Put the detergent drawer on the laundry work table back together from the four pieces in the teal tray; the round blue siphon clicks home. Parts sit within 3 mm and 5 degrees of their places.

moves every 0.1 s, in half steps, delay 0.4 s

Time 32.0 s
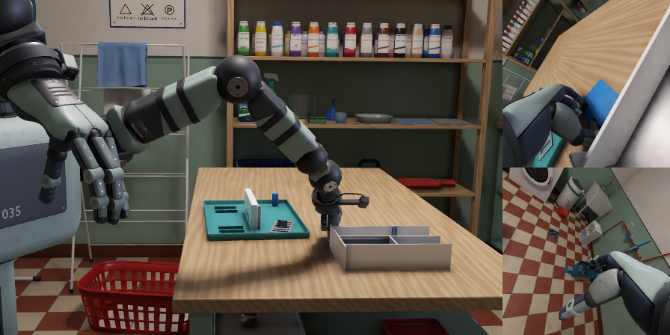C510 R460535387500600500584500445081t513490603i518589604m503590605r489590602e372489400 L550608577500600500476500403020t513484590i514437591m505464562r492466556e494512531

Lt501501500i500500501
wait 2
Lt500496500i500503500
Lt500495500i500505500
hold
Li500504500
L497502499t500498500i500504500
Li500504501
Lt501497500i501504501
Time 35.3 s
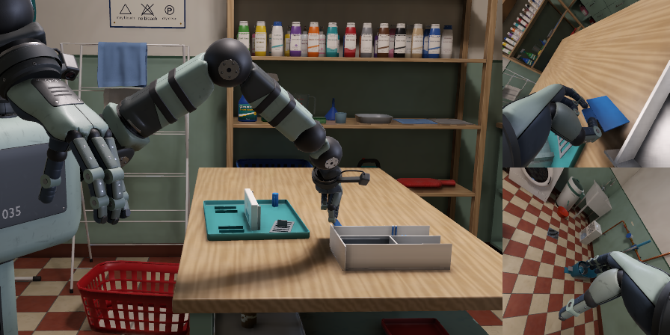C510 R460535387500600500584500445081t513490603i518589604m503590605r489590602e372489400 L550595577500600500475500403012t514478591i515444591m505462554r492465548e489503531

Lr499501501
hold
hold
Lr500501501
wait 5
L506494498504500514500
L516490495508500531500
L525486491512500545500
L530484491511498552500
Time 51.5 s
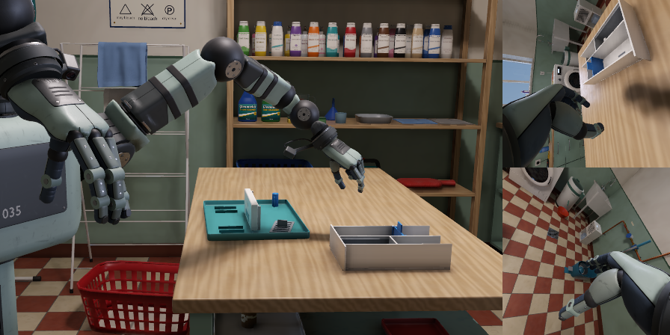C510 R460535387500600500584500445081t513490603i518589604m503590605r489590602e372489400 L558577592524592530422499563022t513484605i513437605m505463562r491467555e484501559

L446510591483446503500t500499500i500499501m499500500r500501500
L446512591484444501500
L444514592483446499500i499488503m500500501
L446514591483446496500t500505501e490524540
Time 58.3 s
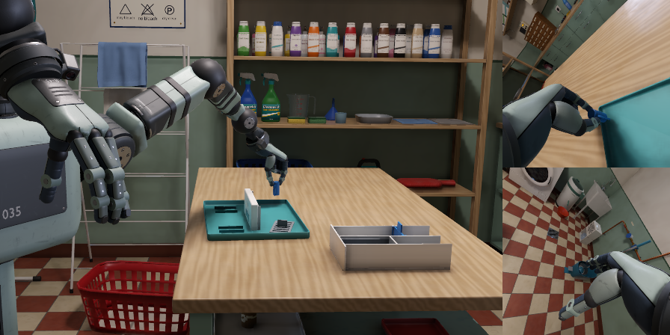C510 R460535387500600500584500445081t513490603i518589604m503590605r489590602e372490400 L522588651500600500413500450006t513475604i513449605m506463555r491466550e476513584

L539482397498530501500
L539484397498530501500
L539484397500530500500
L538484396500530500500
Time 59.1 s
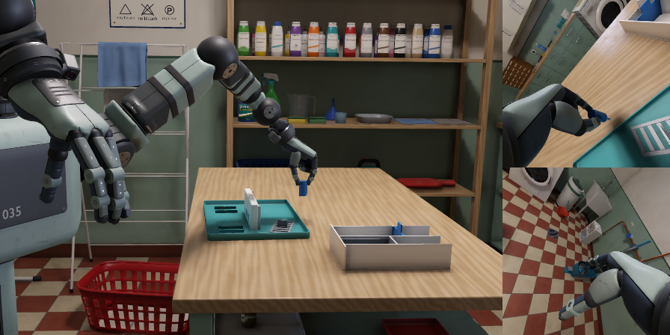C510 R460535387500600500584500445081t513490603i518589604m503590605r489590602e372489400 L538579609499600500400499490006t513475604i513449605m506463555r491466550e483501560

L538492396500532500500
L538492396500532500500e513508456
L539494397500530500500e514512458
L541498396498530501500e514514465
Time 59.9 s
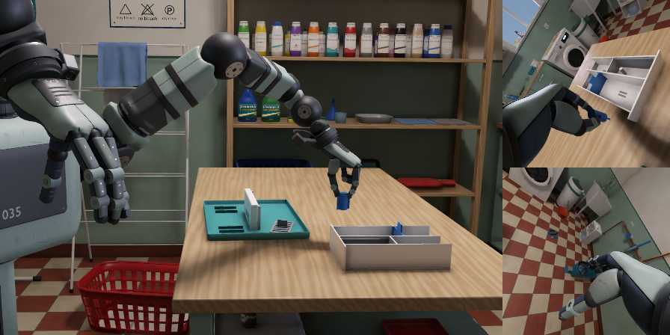C510 R460535387500600500584500445081t513490603i518589604m503590605r489590602e372489400 L557577564497600500407497536006t513475604i513449605m506463555r491466550e488502540

L523514436500518500500
L512514459500512500500
L506514480499506498500
L500508493
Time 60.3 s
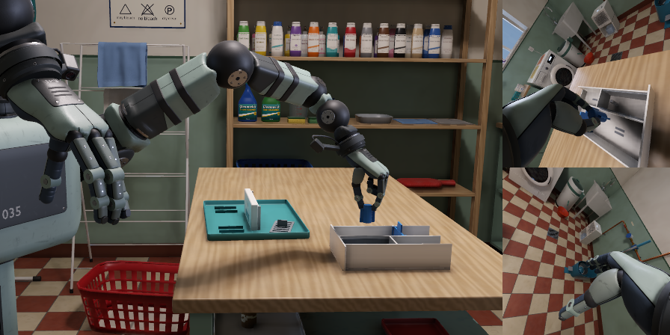C510 R460536387500600500584500445081t513490603i518589604m503590605r489590602e372489400 L565579543496600501417497555006t513475604i513449605m506463555r491466550e491506536

L497502499
hold
hold
hold
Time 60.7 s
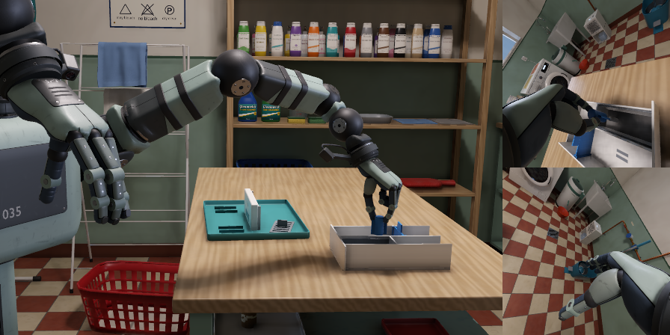C510 R460535387500600500584500445081t513490603i518589604m503590605r489590602e372489400 L567582537497600500420497560006t513475604i513449605m506463555r491466550e493509534

hold
L498498501
hold
L498498501
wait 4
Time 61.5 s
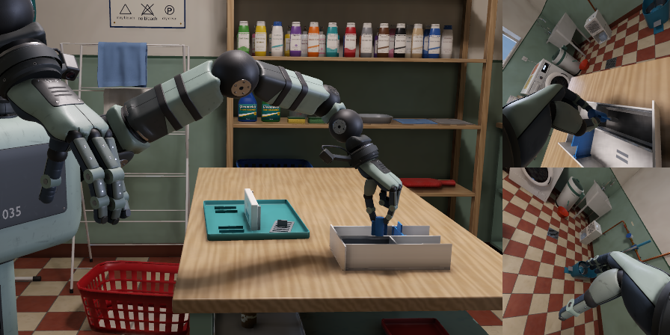C510 R460535387500600500584500445081t513490603i518589604m503590605r489590602e372489400 L567582537497600500420497560006t513475604i513449605m506463555r491466550e493509535

hold
L496506498
L498514497
L498518497
L499516498
L497514499
L498512501
L497510499
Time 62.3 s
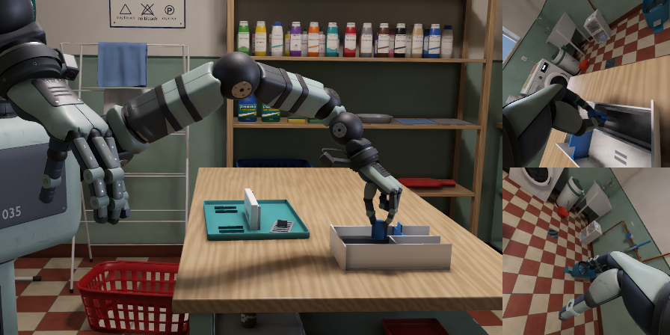C510 R460535387500600500584500445081t513490603i518589604m503590605r489590602e372489400 L567585537497600500420497560006t513475604i513449605m506463555r491466550e494510534

L497508499
L497506499
L498504501
hold
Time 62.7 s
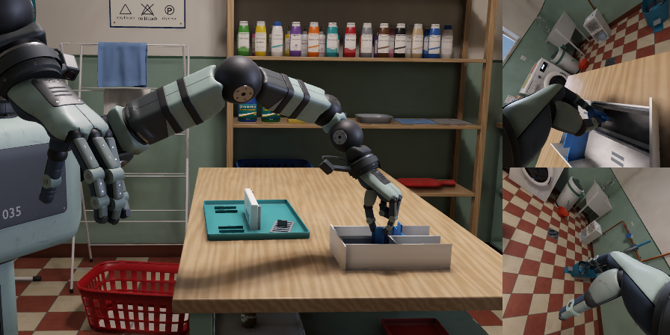C510 R460535387500600500584500445081t513490603i518589604m503590605r489590602e372489400 L567588537497600500420497560006t513475604i513449605m506463555r491466550e494512534

hold
hold
hold
L497498499
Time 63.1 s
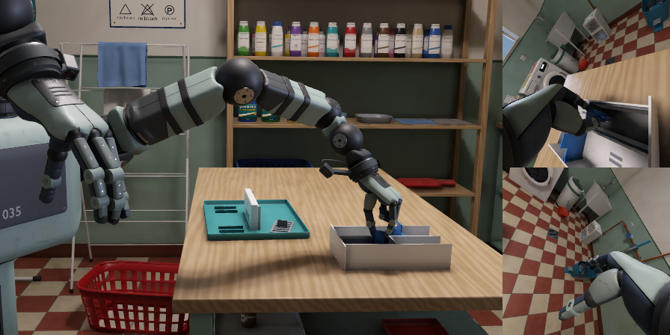C510 R460535387500600500584500445081t513490603i518589604m503590605r489590602e372489400 L568589537497600500420497560006t513475604i513449605m506463555r491466550e495513534

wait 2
L497508499
L497516499
L496520500
L497518502
L498514501
L497508499
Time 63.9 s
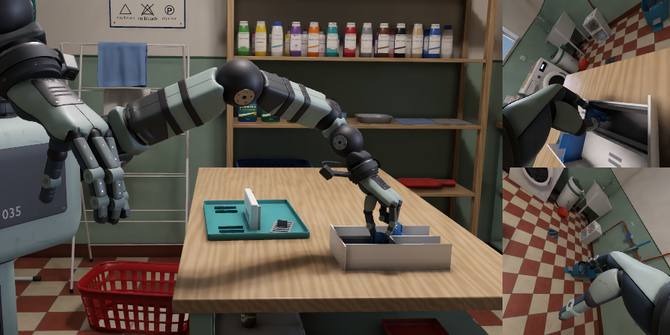C510 R460535387500600500584500445081t513490603i518589604m503590605r489590602e372489400 L568591537497600500420497560006t513475604i513449605m506463555r491466550e495514534

L497504499
L497500499
hold
hold
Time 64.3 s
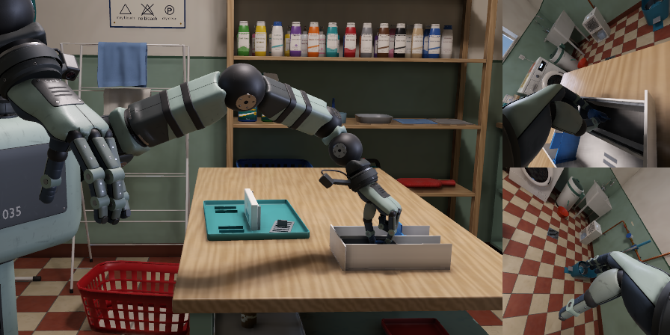C510 R460535387500600500584500445081t513490603i518589604m503590605r489590602e372489400 L567595537497600500420497560006t513475604i513449605m506463555r491466550e496516534

Lt501496499i501503499
Lt500499500i500501500
Lt500501500i500499500
Lt500501500
Lt500501500i500499500
Lt500501500i500499500
Lt500503500i500497500
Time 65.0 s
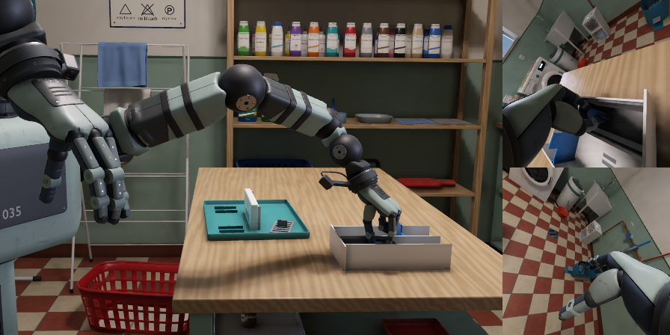C510 R460535387500600500584500445081t513490603i518589604m503590605r489590602e372489400 L567595537497600500420497560007t513475604i513448605m506463555r491466550e496516534

hold
Lt500502500i500497500m500500502r500500502
Lm500500505r500500504
L497494499m500500505r500500504
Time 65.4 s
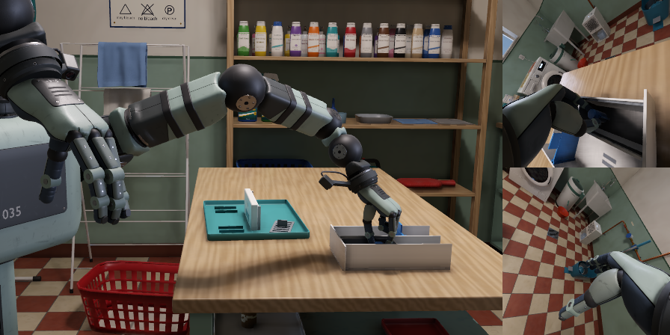C510 R460535387500600500584500445081t513490603i518589604m503590605r489590602e372489400 L567595537497600500420497560009t513477604i513446605m505463555r491466550e496516534

L497486499m500500505r500500503
L497474499m500501503r500500502
L496464500m500500502
L496464500
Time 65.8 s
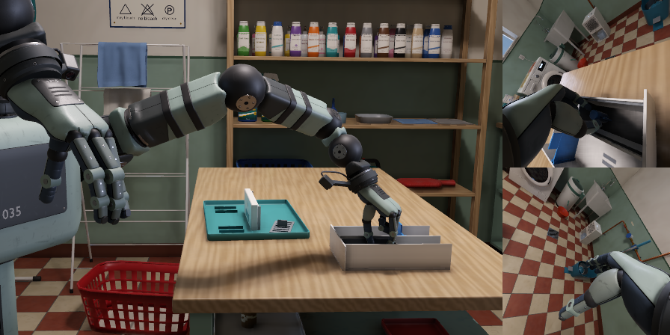C510 R460535387500600500584500445081t513490603i518589604m503590605r489590602e372489400 L567595537497600500420497560013t513479604i513443605m506463558r491467553e496516534

L496472500
L498482501
hold
hold
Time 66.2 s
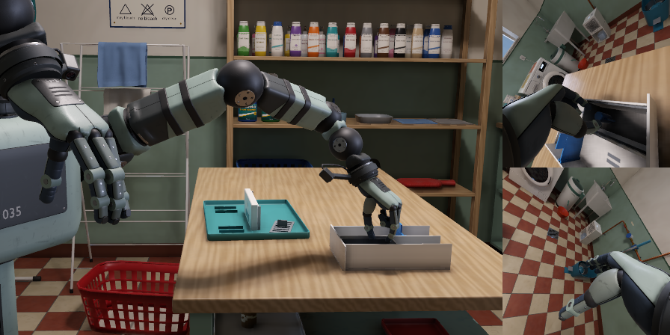C510 R460535387500600500584500445081t513490603i518589604m503590605r489590602e372489400 L567589537497600500420497560013t513479604i513443605m506464562r491467555e494512534

L497498499
hold
Lt503498500i499497500m500500501
Lt523487498i500480500m499500512r500500506
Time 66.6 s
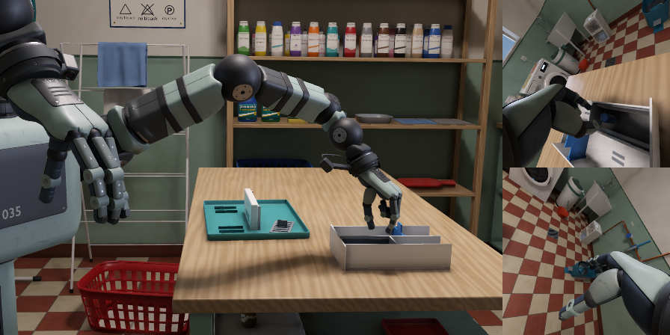C510 R460535387500600500584500445081t513490603i518589604m503590605r489590602e372489400 L567587537497600500420497560013t513479604i513443605m506463562r491467555e494511534

Lt540471487i500458492m497476539r499493528
Lt540456474i507449483m496432538r496459545
Lt519450463i507459480m499414514r494422528
Lt495457467i507478485m501432490r495422502
Lt490476481i505491492m502469484r498450484
Lt494493495i502500500m501493494
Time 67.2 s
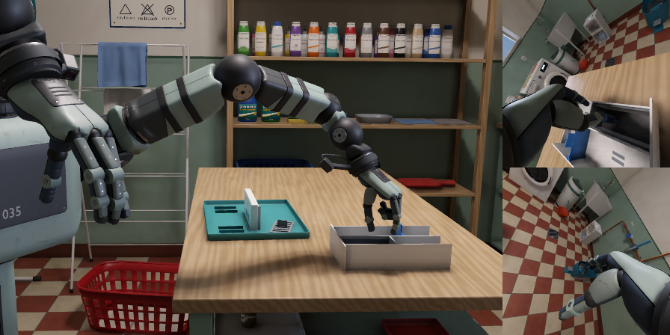C510 R460535387500600500584500445081t513490603i518589604m503590605r489590602e372489400 L567587537497600500420497560015t543463600i513414603m504456589r491466572e494511534

Lt498506506i496518514m500518510r500503502
Lt494518511i492546523m499556512r502536515
Lt484529510i493566517m501580486r505573500
Lt474537501i498559506m502566464r506573469
